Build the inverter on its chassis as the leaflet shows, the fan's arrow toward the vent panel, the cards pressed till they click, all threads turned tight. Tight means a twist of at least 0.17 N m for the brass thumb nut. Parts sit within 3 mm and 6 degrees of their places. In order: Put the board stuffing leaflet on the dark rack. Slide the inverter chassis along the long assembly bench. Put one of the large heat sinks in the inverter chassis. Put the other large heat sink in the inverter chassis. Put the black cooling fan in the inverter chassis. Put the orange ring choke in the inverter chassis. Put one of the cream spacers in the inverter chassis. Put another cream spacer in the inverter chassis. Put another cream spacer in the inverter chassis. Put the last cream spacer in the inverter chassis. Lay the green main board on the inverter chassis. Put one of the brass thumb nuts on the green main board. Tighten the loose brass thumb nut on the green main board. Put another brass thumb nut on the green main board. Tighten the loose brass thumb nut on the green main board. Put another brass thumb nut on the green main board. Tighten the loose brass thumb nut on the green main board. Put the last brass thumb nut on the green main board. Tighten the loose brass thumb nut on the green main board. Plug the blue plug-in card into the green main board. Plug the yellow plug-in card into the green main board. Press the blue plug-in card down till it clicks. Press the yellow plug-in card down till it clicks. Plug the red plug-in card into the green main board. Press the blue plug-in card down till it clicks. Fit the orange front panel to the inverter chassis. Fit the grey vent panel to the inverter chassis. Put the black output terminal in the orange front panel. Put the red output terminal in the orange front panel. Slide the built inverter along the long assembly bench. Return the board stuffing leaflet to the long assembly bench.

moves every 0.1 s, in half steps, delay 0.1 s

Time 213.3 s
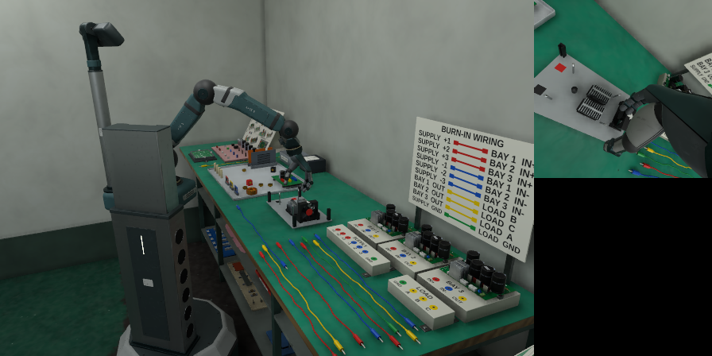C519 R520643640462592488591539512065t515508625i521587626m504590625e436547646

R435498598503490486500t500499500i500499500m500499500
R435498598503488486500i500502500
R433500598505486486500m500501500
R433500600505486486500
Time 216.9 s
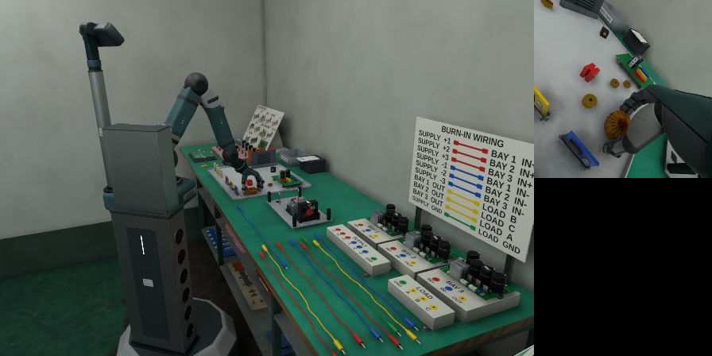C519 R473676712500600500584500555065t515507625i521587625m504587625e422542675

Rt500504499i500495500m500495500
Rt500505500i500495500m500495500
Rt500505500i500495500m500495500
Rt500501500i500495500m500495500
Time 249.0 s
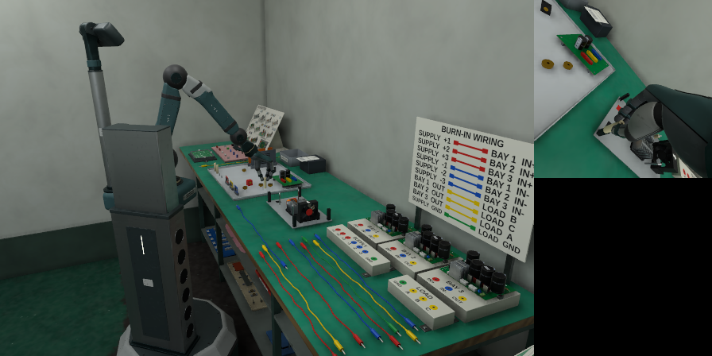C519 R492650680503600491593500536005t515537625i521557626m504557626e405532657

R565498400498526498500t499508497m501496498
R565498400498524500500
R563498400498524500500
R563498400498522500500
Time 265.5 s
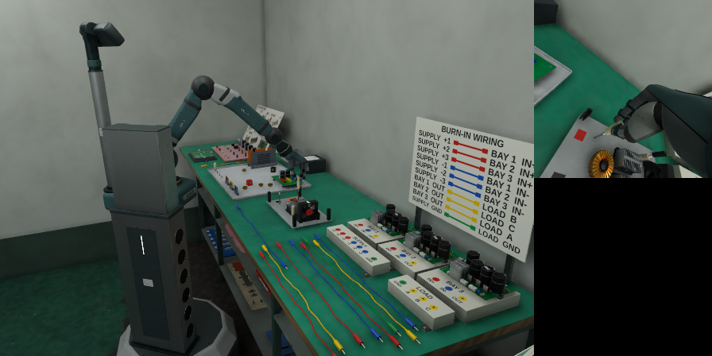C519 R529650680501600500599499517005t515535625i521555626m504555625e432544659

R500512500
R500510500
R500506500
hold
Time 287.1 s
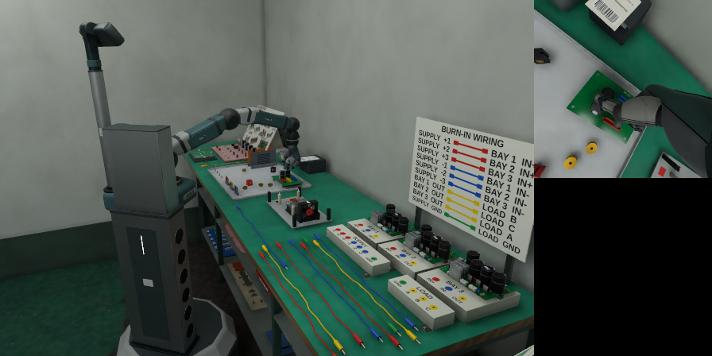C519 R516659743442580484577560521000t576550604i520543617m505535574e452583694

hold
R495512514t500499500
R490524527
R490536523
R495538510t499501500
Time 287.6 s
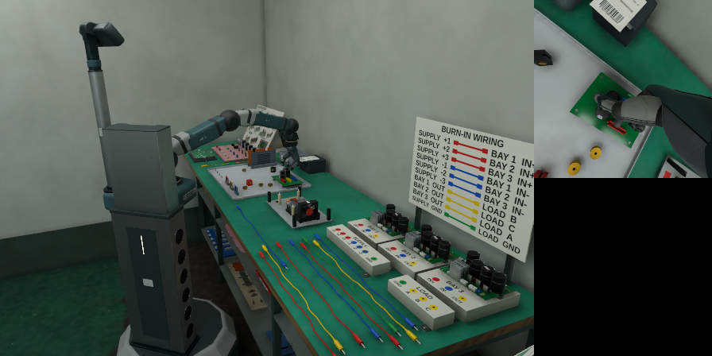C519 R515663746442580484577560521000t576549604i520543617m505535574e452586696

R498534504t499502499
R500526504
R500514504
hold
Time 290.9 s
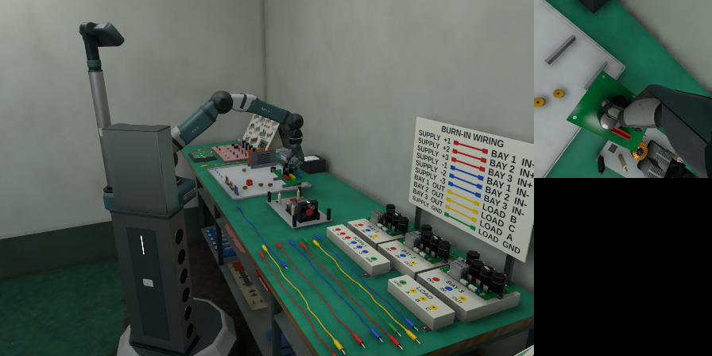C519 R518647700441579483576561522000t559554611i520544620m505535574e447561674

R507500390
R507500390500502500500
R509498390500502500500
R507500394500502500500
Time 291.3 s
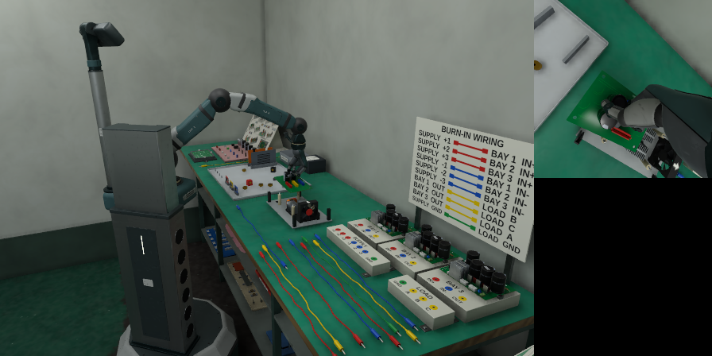C519 R519648677441579485577561520000t559554611i520544620m505535574e447557663

R506504410500502502500
R505508428500502502500
R503510450
R502510470
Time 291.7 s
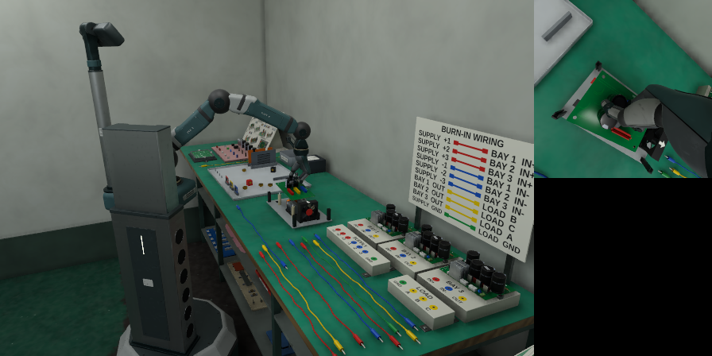C519 R521649658440579486576562519000t559554611i520544620m505535574e448557653

R501504486
hold
R500498500
hold
hold
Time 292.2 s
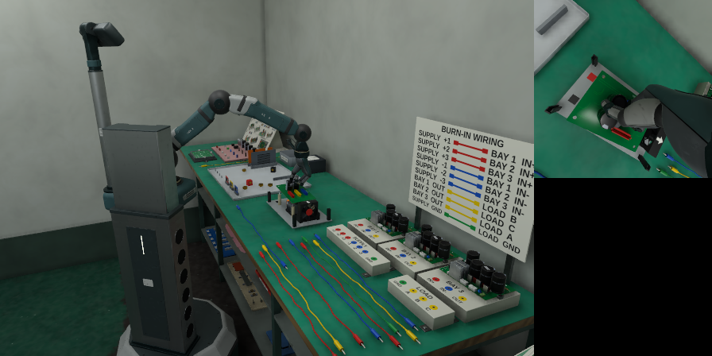C519 R521650656440579485576562519000t559554611i520544620m505535574e449558653

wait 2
R500502500500504498500
R502502498500506498500
R502502498500506500500
R502502498500506500500
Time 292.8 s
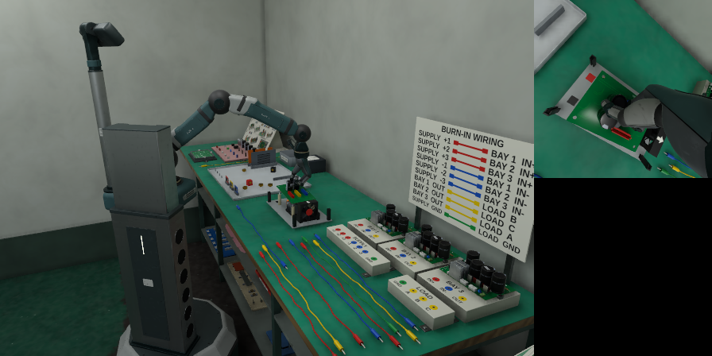C519 R521650656440579487577561517000t559554611i520544620m505535574e449557653

hold
R500500500
R500504500
R500508500
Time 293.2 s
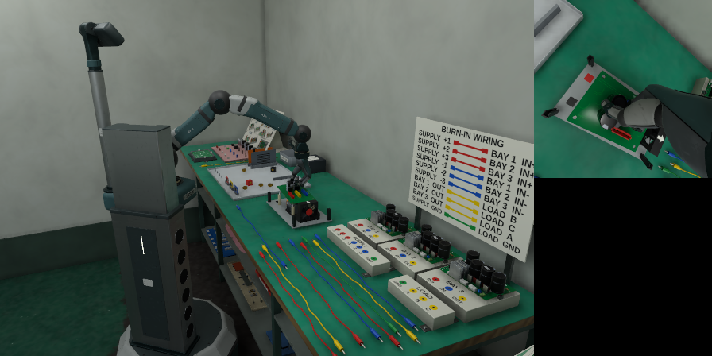C519 R521651656440579488577561515000t559554611i520544620m505535574e449558652

R500508500
R500508500
R500508502
R500508500
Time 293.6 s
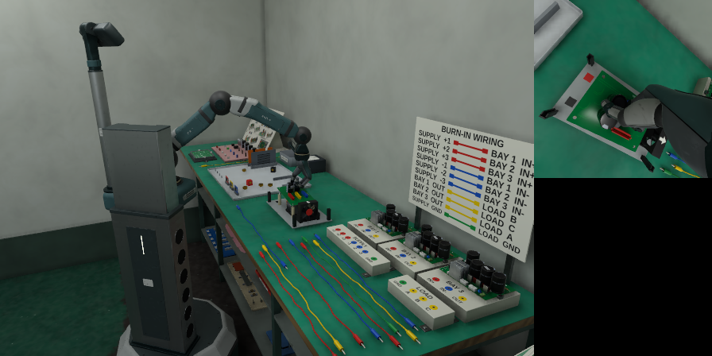C519 R521653656440579488577561515000t559554611i520544620m505535574e449558652

hold
hold
hold
R500504502
R500510502
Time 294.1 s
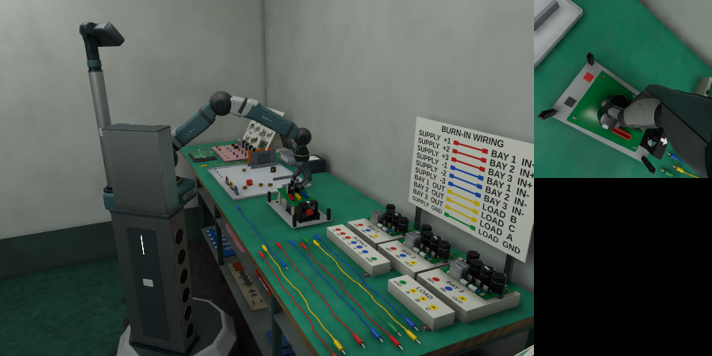C519 R521654656440579488577561515000t559554611i520544620m505535574e450559652

R498512502
R498512504
R498510504500498500500
R498512504
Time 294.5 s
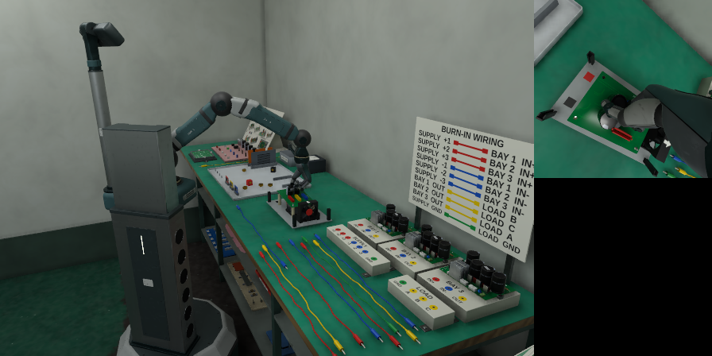C519 R521657657440579488577561516000t559554611i520543620m505535574e451560653

R498510504
R498510504
hold
hold
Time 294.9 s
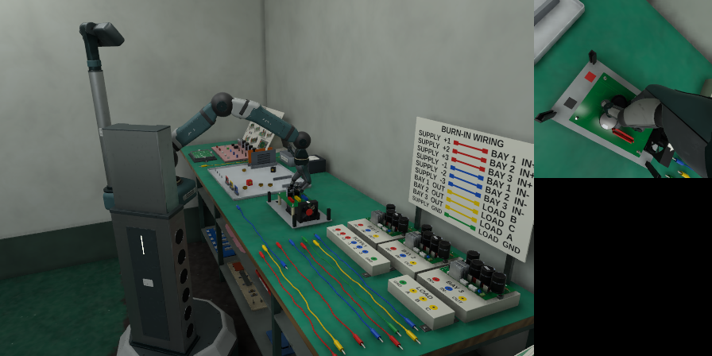C519 R521658657440579488577561516000t559554611i520542619m505535574e451560653

Rt494502502
hold
Rt507489502
Rt511477502
Rt508477504
Rt510476500
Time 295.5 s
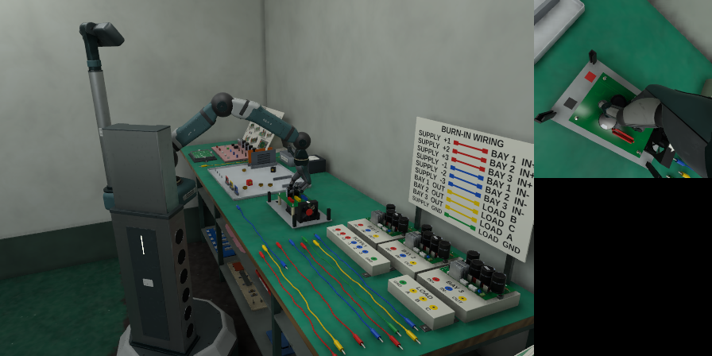C519 R521659657440579488577562516000t565545613i520542619m505535574e451560653

Rt511484496
Rt509493496
Rt504500497
hold
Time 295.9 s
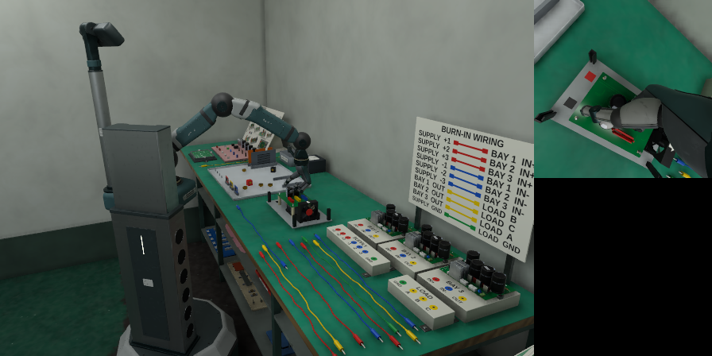C519 R521659657440579488577562516001t578522611i520542619m505535574e451560653

Rt499502500
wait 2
R500486500
R500470498
R500458496
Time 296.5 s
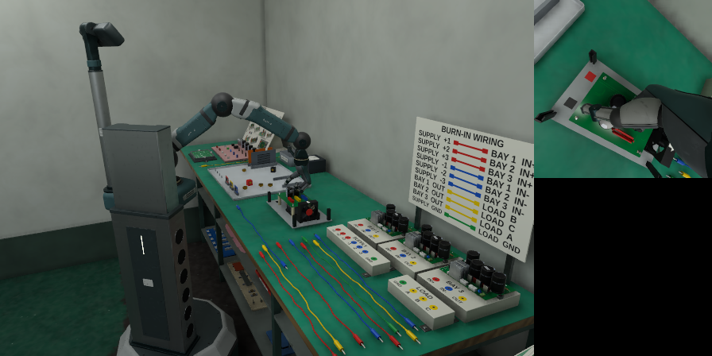C519 R521658657440579488577562516000t577525611i520542619m505535574e451560653

R500454498
R500462500t495505503
R500474500t491508504
R500488500t490509504
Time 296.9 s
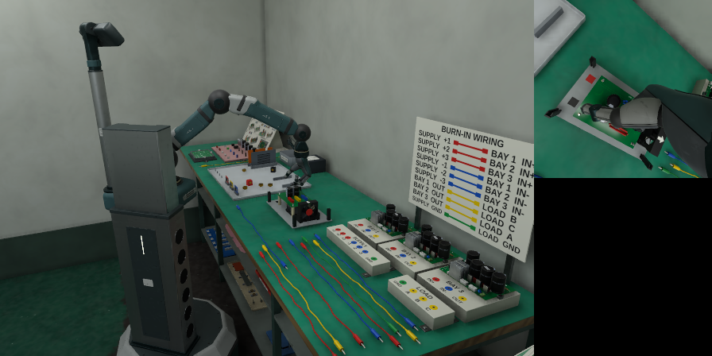C519 R521649657440579488577561516000t575527612i520542619m505535574e448557653

Rt492507502
hold
hold
hold
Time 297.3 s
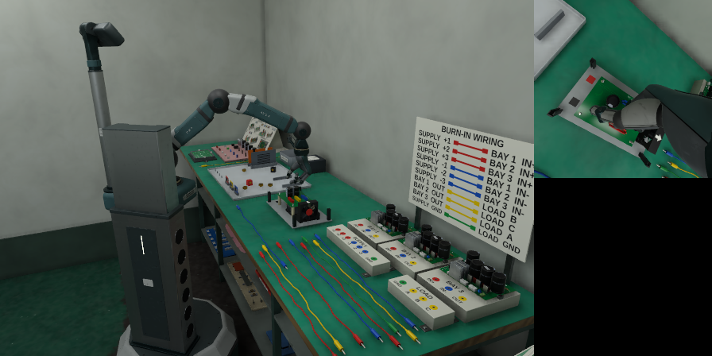C519 R521648657440579488577561516000t566535615i520542619m505535574e448557653

Rt497495502i500509504
Rt486480508i500529509m500503500
Rt467464510i499550508m501505501
Rt458459506i497553501m501507500
Rt465470500i495537495m501505501
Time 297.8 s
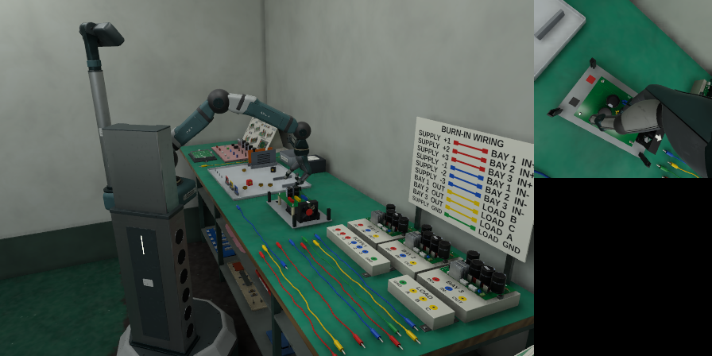C519 R521648657440579488577561516033t544510625i520580629m506539574e448557653

Ri496517495m500504500
Rt491494498
hold
hold
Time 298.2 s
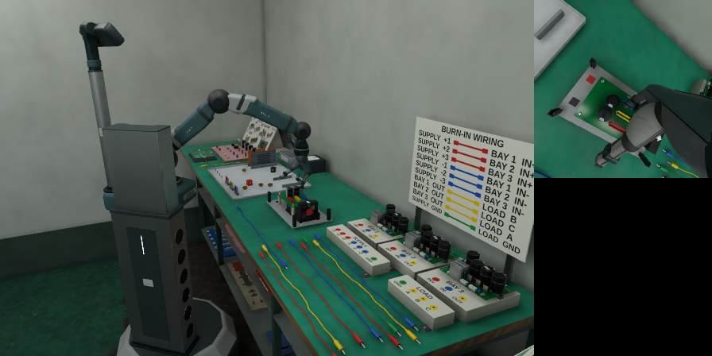C519 R521648657440579488577561516069t517489623i516601625m506543575e448557653

hold
R493476510500498498500t500508501i500497500
R486456527500496496500t500516501i500489500
R472456560501490492500t500516501
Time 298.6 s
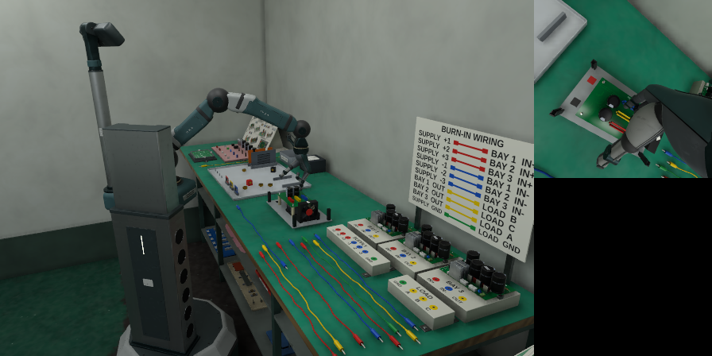C519 R519643659441580487578560517060t516495624i515596627m506544575e445554654

R458472591501484488500t500513500
R451486609501480486500t500513500i500492499
R448494613503478486500t499514500i499488500
R448498613503478486500t500513500i500487500
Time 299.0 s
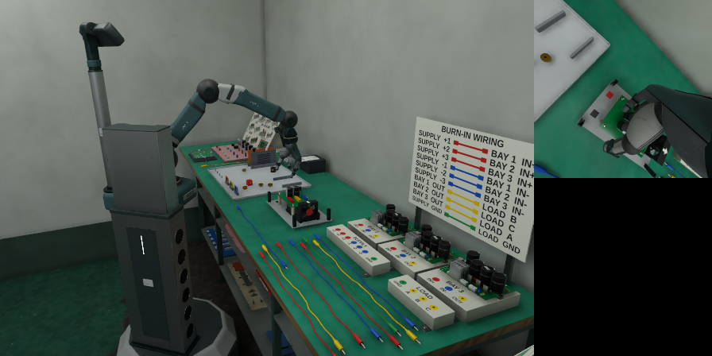C519 R510640680451585481580552529036t515512624i515584625m506544575e434546661

R448500613505478486500t500509500i500489500
R446498615505476486500t501510499i501489499m500500499
R446498615507476486500t499500500i500496500m500500499
R446498615507478486500t500506499i500492499
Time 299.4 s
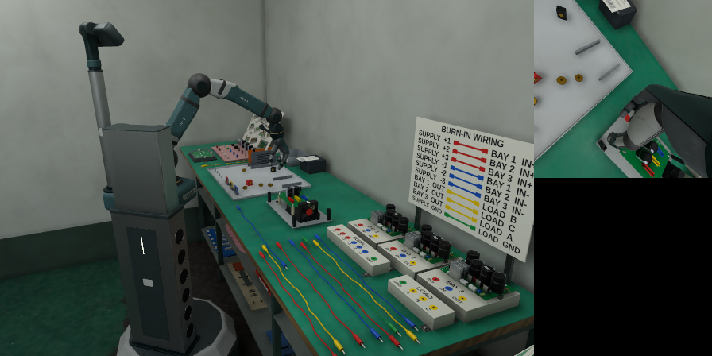C519 R500640703464590476578543545019t515523624i516571625m506544574e425541668

R446500615509478487500t502521494i503478493m500500497
R446500615509478487500t500499500i500502500m500500501
R446500615509478489500
R446498617511478489500m500500502
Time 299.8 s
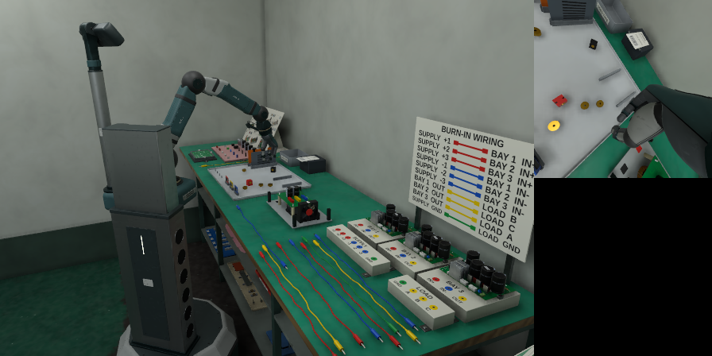C519 R491640724475594477574534558007t516531622i517563623m506543573e420540672

R446498617511478489500i499505501
R446500615511480491500
R446500615513480491500
R446500615513480491500
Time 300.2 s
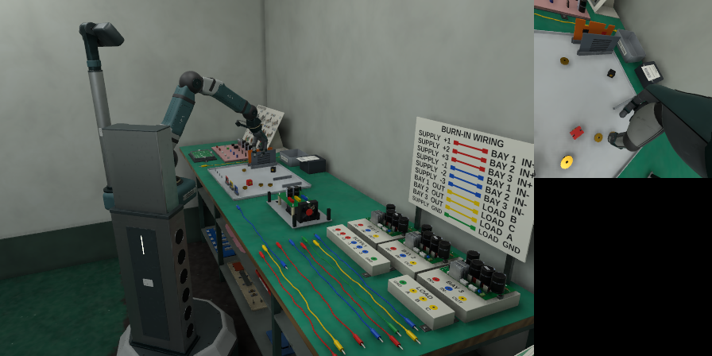C519 R481640747486597480566524571021t515521624i515572625m506544574e416540679

R444500615513482491500
R446500615514482493500
R446500613514484493500
R446500613514484493500
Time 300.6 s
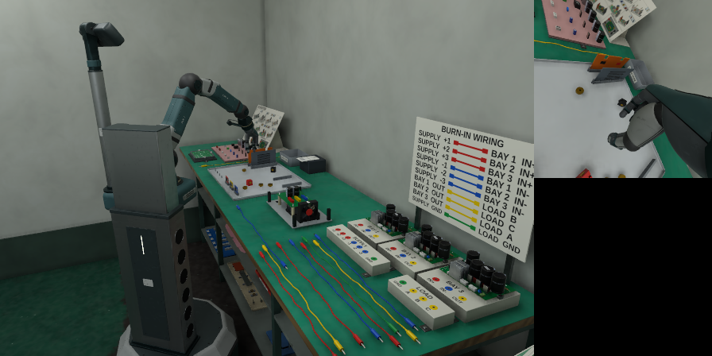C519 R471639771494599488557513581022t515521624i515572625m506544574e414543687

R446504613514484493500
R451524605514486495500
R458548591512490495500
R472578560510494497500
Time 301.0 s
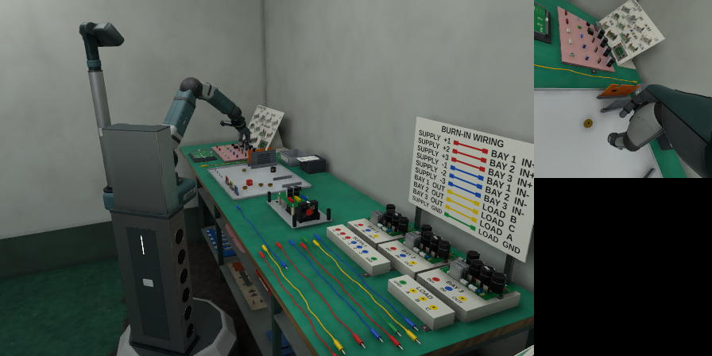C519 R460644795500600498547502588022t515521624i515572625m506544574e412551700

R486598529
R495600508502500500500
R500588502
R500564500
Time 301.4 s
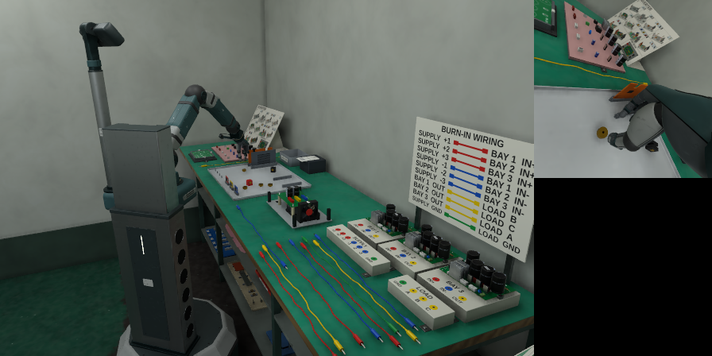C519 R458662799500600500546500589022t515521624i515572625m506544574e414557707

R500540500
R500518500
hold
hold
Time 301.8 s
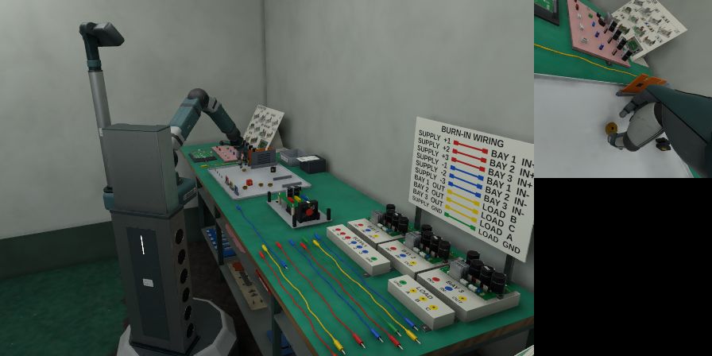C519 R458669799500600500546500589022t515521624i515572625m506544574e416562710

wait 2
R504518498
R508534499
R506536500
R502526500
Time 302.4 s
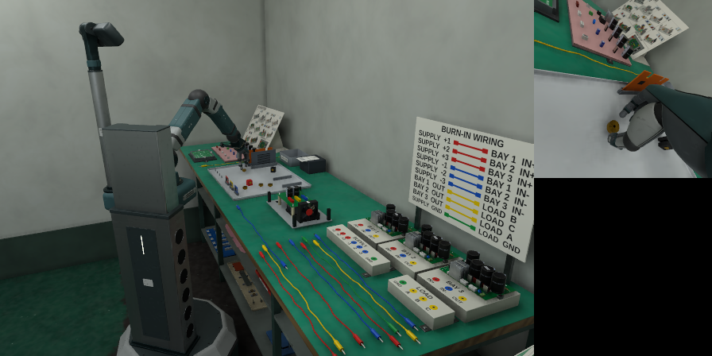C519 R458673799500600500546500589022t515521624i515572625m506544574e417564712

R500514500
hold
hold
hold
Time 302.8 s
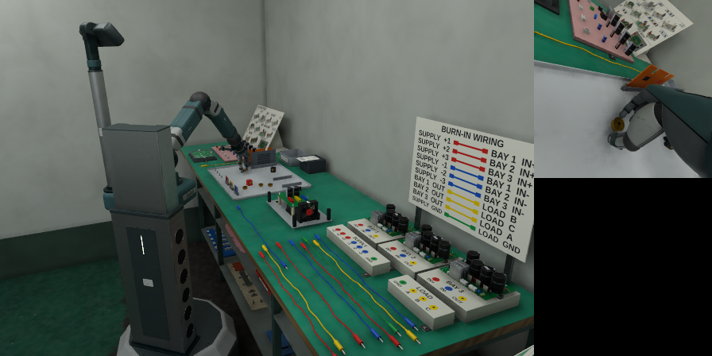C519 R459676799500600500546500589021t515521624i515572625m506544574e418566713

Rt500505500i499496500
hold
Ri500495500
Rt500504500i500495500
Ri500495500
Rt500503500i500495500
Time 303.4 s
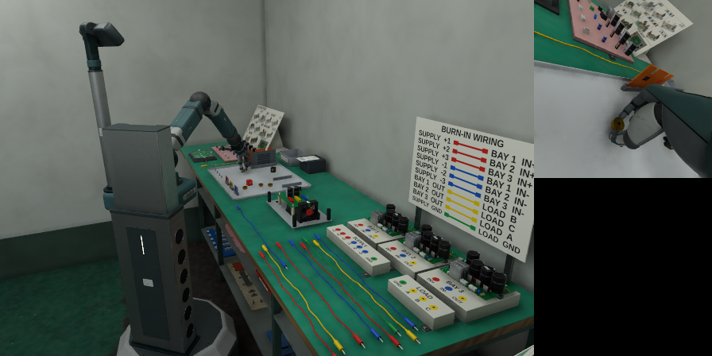C519 R459676799500600500546500589013t515527624i515567625m506543574e418566713

Rt500503500i501495500
Rt500501500i500497499
Rt501506499i501494498m500500497
hold
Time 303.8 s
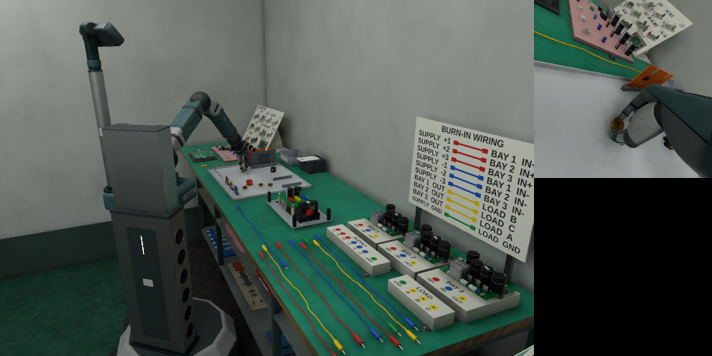C519 R459676799500600500546500589011t515527624i515564626m506543574e418566713

Rt501508498i501493498m500500497
Rm500500497
Rm500500497
Rm500500497
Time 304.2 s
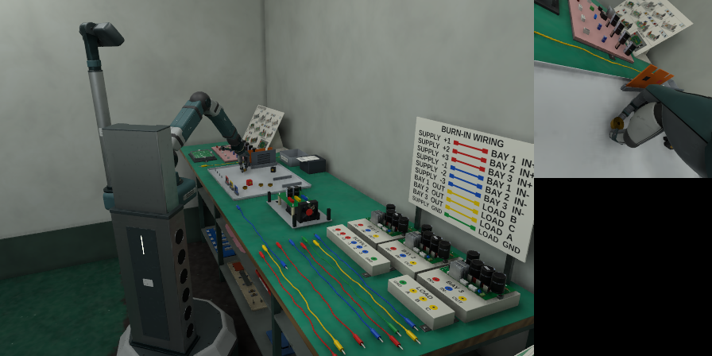C519 R459676799500600500546500589010t515528624i515563625m506544571e418566713

Rm500500497
R500498498m500500497
R500492498m500500497
R502482498500500500500
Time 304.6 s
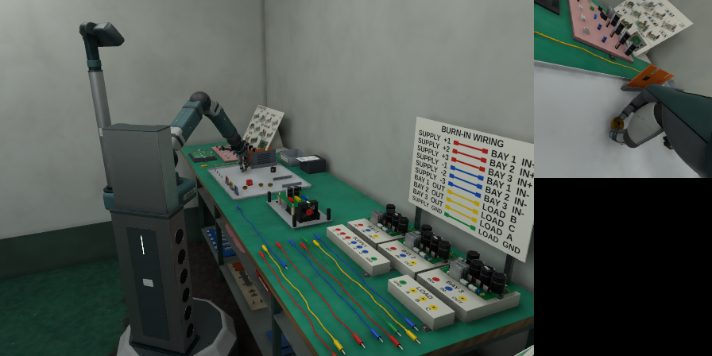C519 R459676799500600500546500589010t515529624i515563625m507544566e418566713

R509470487500502500500m500501498
R518456469500506500500
R532440446500510500500
R543432429500512500500
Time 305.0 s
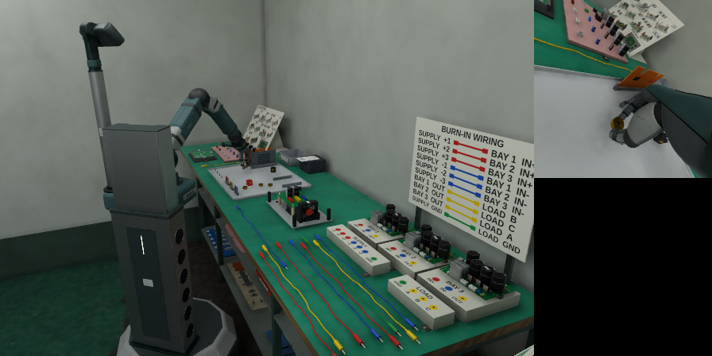C519 R462667793500600500550500587010t515529624i515563625m507545564e417558707

R550436415500516500500
R554448407500518500500
R561466400498520500500
R563482396498520500500t500508498i501493498m500500499
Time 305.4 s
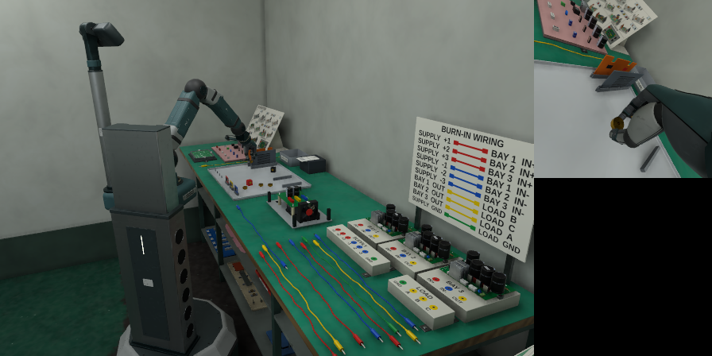C519 R473656774500600501560499580010t515529624i515563625m507545564e417548694

R565494394498522500500
R565498392498524500500
R565500392498524500500
R565500392498524500500
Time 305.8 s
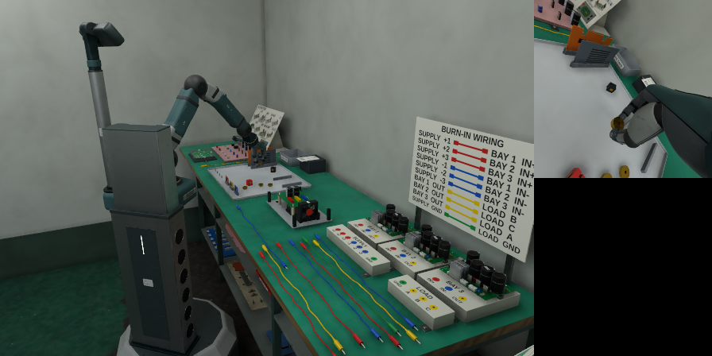C519 R486655752500600501573499569010t515529624i515563625m507545563e420544684

R565502392498524500500
R565500392500524500500
R565500390500526500500
R565500390500526500500
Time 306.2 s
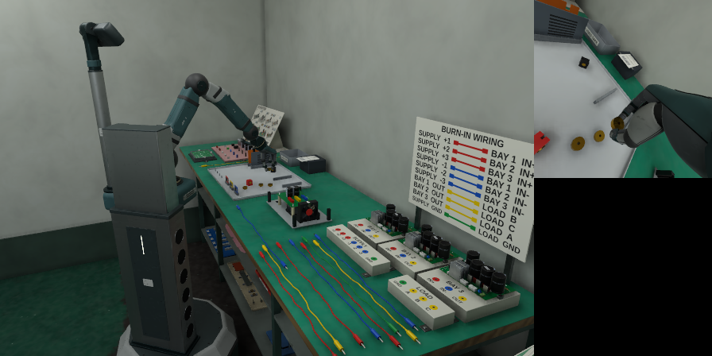C519 R497655733500600500582500557010t515529624i515563625m507545563e422543678

R565500390498524500500
R565498392498524500500
R565498390500524500500
R565500390500526498500
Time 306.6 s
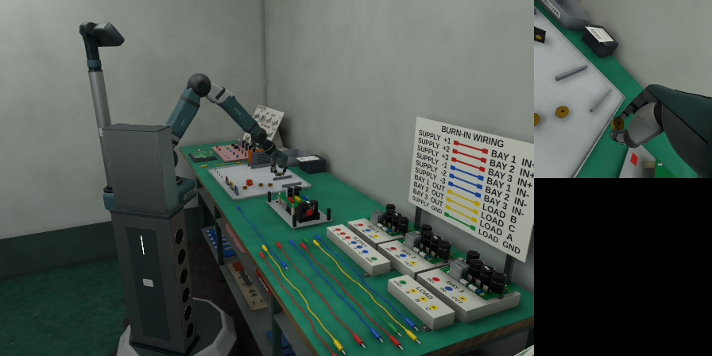C519 R510655711500600500591500541010t515529624i515563625m507545563e426542670

R563500390500524498500
R563500394498522500500
R554502405498520500500
R545504421500516500500
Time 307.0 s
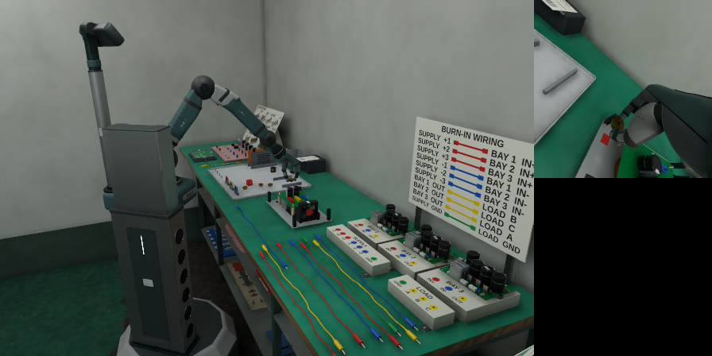C519 R523655690500600500597500524010t515529624i515564625m507545563e431544664

R532506442500512498500
R520506463500508498500
R509504481
hold
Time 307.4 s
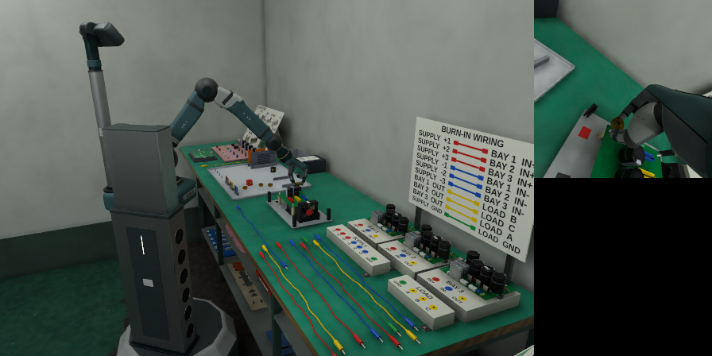C519 R529656680500600500599499516010t515529624i515564625m507545563e435546660

hold
R500500500
hold
hold
Rt502508498
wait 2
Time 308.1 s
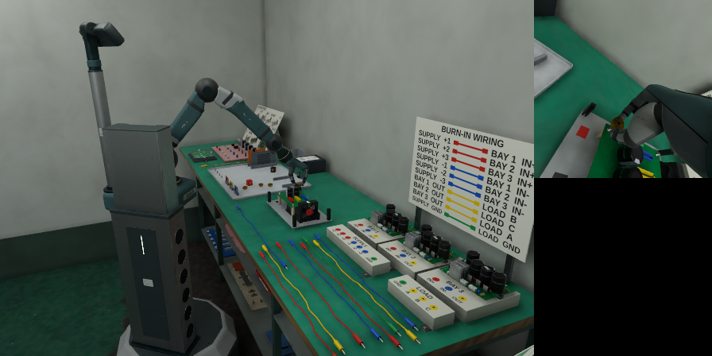C519 R529656679501600500599499516010t516529624i515564625m507545563e435546660

R498506498500500502500
R496510498t500505499i501495499
R498508498t500503500i500497500m500500502
Rm500499503
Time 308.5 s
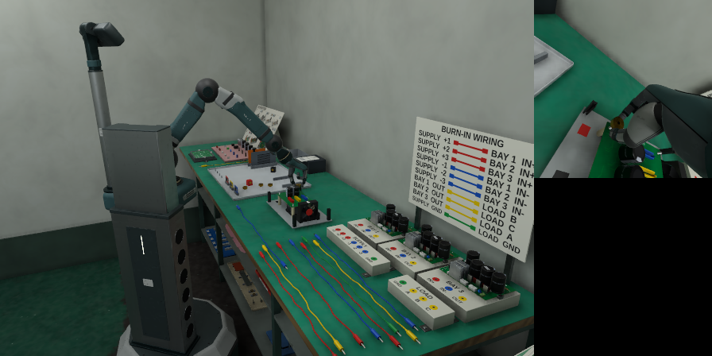C519 R529658679500600500599500516010t516529624i515564625m507545563e436547660

R500504500t500504499m500499503
R500510500m500500503
R500512500
R500510500
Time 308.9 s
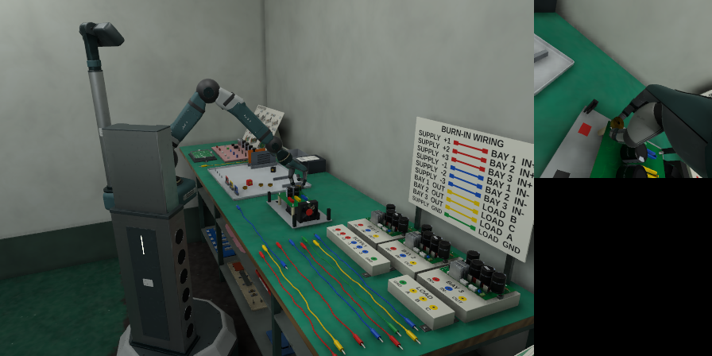C519 R529659679500600500599500516010t516529624i515565626m507544567e436547660

hold
hold
hold
R500504500
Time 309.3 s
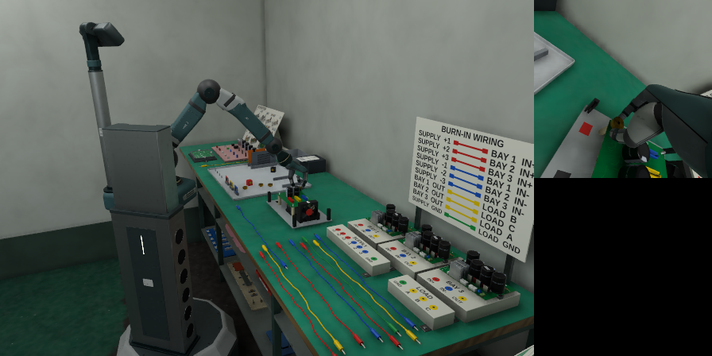C519 R529660679500600500599500516010t516529624i515565626m507544567e437548660

R500506500
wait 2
R498502500t500503500
Rt500501500i500499500
Rt500499500i500501500
Rt500496500i500503500
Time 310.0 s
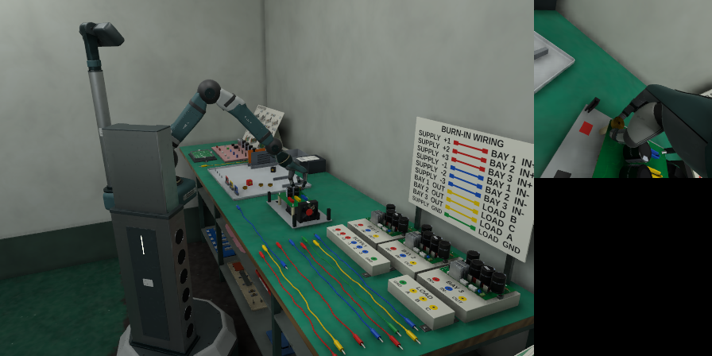C519 R529661679500600500599500516011t515529624i515565626m507544567e437548660

Rt500494500i500505500
Rt500496500
Rt500499500i500504500m500500501
Ri500501499m500500502
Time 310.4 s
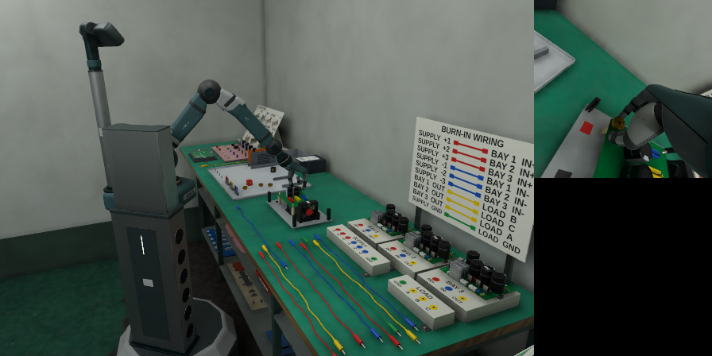C519 R528661679500600500599500516018t515524624i515570626m507544568e438548660

hold
Rm500500502
Rt500499500m499500502
hold
Ri500499500m500500502
Rm500500502
Rm500500502
Rm500500502
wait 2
R508498505m500500501
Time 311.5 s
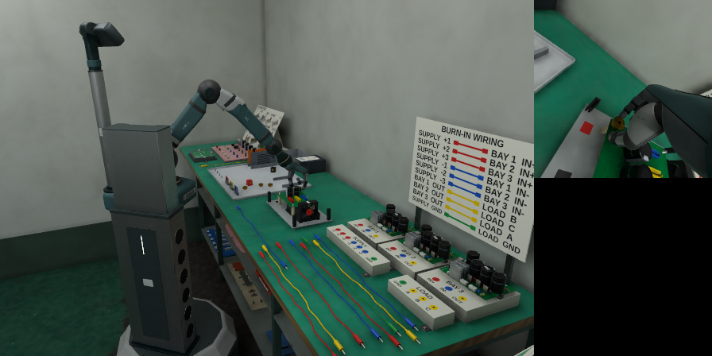C519 R528661679500600500599500516018t515524624i515570625m506544573e438548660

R513496509500498500500
R517498521500496500500
R518498531500494500500
R528500526t500503500
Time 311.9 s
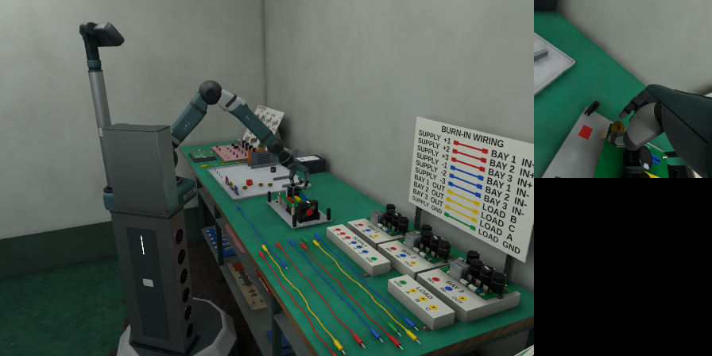C519 R531661682500600500598500518021t515521625i515570625m506544574e439550661

R539500513
R541500493500502500500t499507499
R532500476500506500500t497507499
R512500465500508498500t495505499
